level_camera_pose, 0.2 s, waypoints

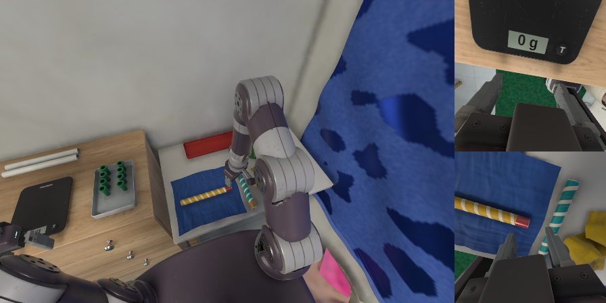R 27 738 420, -8 99 7, 69 1 72, 52. L -575 614 112, 0 100 0, 94 0 34, 94. Base. Head -20 52. Camera 828, 0 79 61, 100 0 0
R507685355492599507569501572052 L356653278500600500594500534094 B500500500 E500500

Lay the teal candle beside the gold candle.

R511686356495600505579501561052
